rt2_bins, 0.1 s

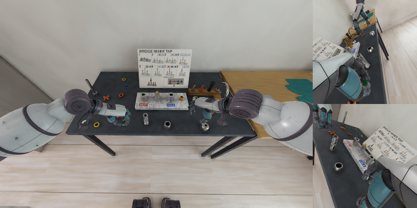R 524 -226 898, 1 0 -100, 83 55 1, 56, tips 22 20 153, 34 96 154, 9 96 154. L 493 203 868, 1 0 -100, -41 91 -1, 11, tips 22 -41 153, 34 -73 154, 9 -72 155. Base. Head 1 52. Camera 203 1 1408, 62 1 -78, 2 -100 0

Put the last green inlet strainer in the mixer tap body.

0 128 128 128 128 128 128 136 128 128 128 128 128 128 128 128 128 136 118 139 128 128 128 255 128 128 128 128 128 128 128 128 128 128 128 128 128 128
